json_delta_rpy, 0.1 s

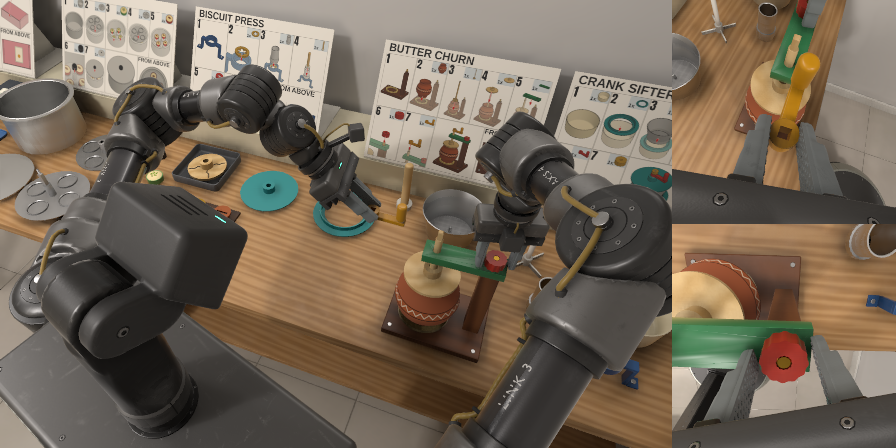R 598 -160 246, -1 0 -100, 50 -87 0, 47. L 521 61 310, 27 -65 -71, -92 -39 1, 23. Camera 5 -251 931, 54 41 -74, 60 -80 -1

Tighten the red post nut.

{"right": {"position": {"x": 0.1, "y": 0.4, "z": 0.4}, "rotation": {"roll": -0.1, "pitch": 0.1, "yaw": 11.5}}, "left": {"position": {"x": 0.1, "y": 0.0, "z": 0.0}, "grip": 0.00}}
